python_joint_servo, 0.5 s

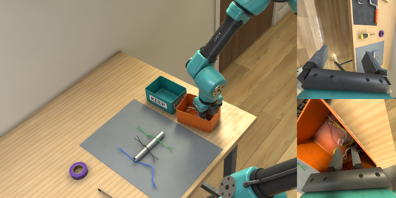R joints -6 47 99 131 -41 96, 599 -128 839, 11 -16 -98, -78 -62 1, 26. L joints 14 18 118 80 -10 124, 546 382 967, 65 8 -76, 60 -67 44, 94. Camera 502 836 1879, 22 -68 -70, -97 -20 -11
right.servo_j([-0.111, 0.818, 1.730, 2.294, -0.719, 1.676])
right.gripper.move(0.026)
left.servo_j([0.247, 0.309, 2.057, 1.401, -0.166, 2.161])
left.gripper.move(0.094)

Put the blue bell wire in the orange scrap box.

right.servo_j([-0.150, 0.742, 1.706, 2.384, -0.804, 1.583])
left.servo_j([0.248, 0.309, 2.057, 1.402, -0.166, 2.160])
